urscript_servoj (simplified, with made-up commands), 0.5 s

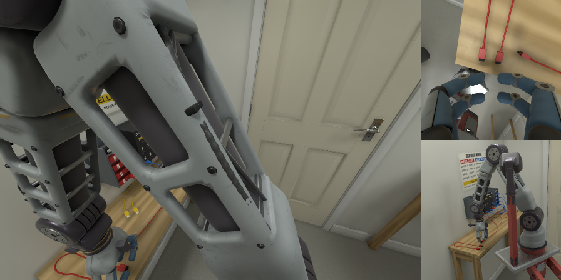R joints -36 22 137 -3 26 78, 567 202 892, -4 -6 -100, 77 -63 1, 20, tips 19 -18 131, 18 18 130, -18 18 131, -18 -18 130. Torso joints 419. Base. Camera 276 132 1414, 65 -56 -51, -65 -76 0
servoj([-0.6277, 0.3799, 2.3842, -0.0602, 0.4473, 1.3685])
rq_move(215)
set_thumb([0.019, -0.018, 0.131])
set_index([0.018, 0.018, 0.130])
set_middle([-0.018, 0.018, 0.131])
set_ring([-0.018, -0.018, 0.130])
set_torso([0.419])
set_base([0.000, 0.000, 0.0000])

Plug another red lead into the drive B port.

servoj([-0.6821, 0.4766, 2.3818, -0.0016, 0.3493, 1.5691])
